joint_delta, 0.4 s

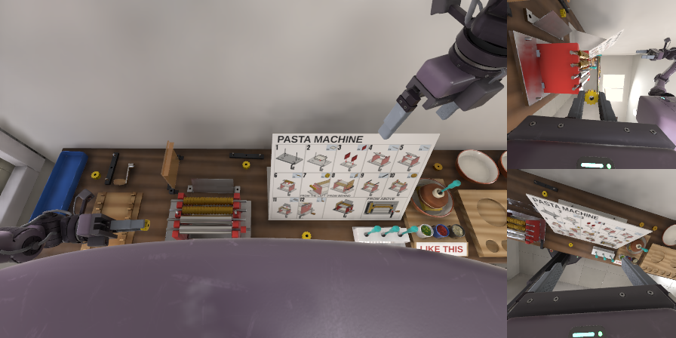R joints 156 58 -137 126 -83 32 126, 376 -276 438, 0 0 -100, 34 -94 0, 110. L joints 32 79 -102 87 16 73 120, 269 285 155, 9 -99 -13, -9 -13 99, 24. Torso joints 927. Base. Head 0 63. Camera 117 2 768, 45 0 -89, 0 -100 0

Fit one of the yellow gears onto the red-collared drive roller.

R501500500500499501500500 L260352706324718576725476 B500500500
